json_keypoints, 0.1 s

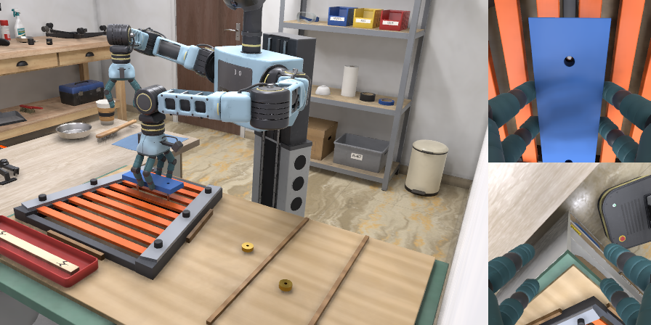R 400 -241 198, 0 0 -100, -94 34 0, 60, tips 19 -38 131, 19 38 131, -19 37 131, -19 -38 131. L 474 161 87, 0 0 -100, 91 41 0, 50, tips 19 33 130, 19 -33 131, -19 -33 131, -19 33 131. Base. Camera 914 1172 587, -54 -75 -38, -82 57 4
{"right": {"points": [400.1, -240.9, 317.5, 437.9, -254.3, 197.6, 362.8, -227.1, 197.5], "thumb": [18.8, -38.2, 131.5], "index": [18.6, 37.8, 130.9], "middle": [-18.6, 37.4, 131.4], "ring": [-18.6, -37.7, 131.3]}, "left": {"points": [473.6, 161.1, 206.6, 505.7, 175.4, 86.7, 442.1, 146.8, 86.5], "thumb": [19.0, 32.5, 130.3], "index": [18.6, -33.4, 130.9], "middle": [-18.6, -33.4, 131.1], "ring": [-18.6, 32.6, 130.8]}, "base": [0.0, 0.0, 0.000]}

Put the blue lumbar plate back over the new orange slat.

{"right": {"points": [400.0, -240.9, 317.5, 437.8, -254.4, 197.6, 362.7, -227.2, 197.5], "thumb": [18.8, -38.4, 131.5], "index": [18.6, 37.6, 131.6], "middle": [-18.6, 37.8, 131.4], "ring": [-18.6, -38.0, 131.3]}, "left": {"points": [473.7, 160.5, 202.0, 498.9, 172.0, 82.1, 449.0, 149.3, 82.0], "thumb": [19.0, 14.2, 126.0], "index": [18.6, -3.5, 122.1], "middle": [-18.6, -3.5, 122.3], "ring": [-18.6, 3.3, 122.1]}}
